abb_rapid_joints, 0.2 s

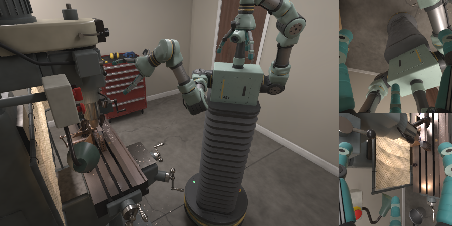R joints 88 -6 27 92 45 121 -38, 453 -513 1433, 0 -82 -57, 0 57 -82, 142, tips 0 -82 147, 71 41 147, -71 41 147. L joints 159 -2 -108 57 -82 149 -89, 312 -38 1545, 0 0 -100, 0 -100 0, 142, tips 0 82 147, 71 -41 147, -71 -41 147. Torso joints 488. Camera 1252 -133 1750, -85 -19 -50, -22 97 0
T_ROB_R: MoveAbsJ [87.6,-5.7,27.2,92.2,45.1,120.6,-38.4], vmax, fine, tool0;
T_ROB_R: g_MoveTo 142.1;
T_ROB_R: Set_thumb [0.0,-81.8,146.7];
T_ROB_R: Set_index [70.8,40.8,146.7];
T_ROB_R: Set_middle [-70.7,40.8,146.7];
T_ROB_L: MoveAbsJ [158.6,-2.1,-108.0,56.5,-82.2,148.6,-88.6], vmax, fine, tool0;
T_ROB_L: g_MoveTo 142.1;
T_ROB_L: Set_thumb [0.0,82.0,146.6];
T_ROB_L: Set_index [71.1,-41.0,146.5];
T_ROB_L: Set_middle [-71.1,-41.0,146.5];
Set_torso [488.0];

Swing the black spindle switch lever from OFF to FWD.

T_ROB_R: MoveAbsJ [82.0,-1.4,27.8,93.0,52.4,119.7,-35.6], vmax, fine, tool0;
T_ROB_R: Set_index [70.7,40.8,146.8];
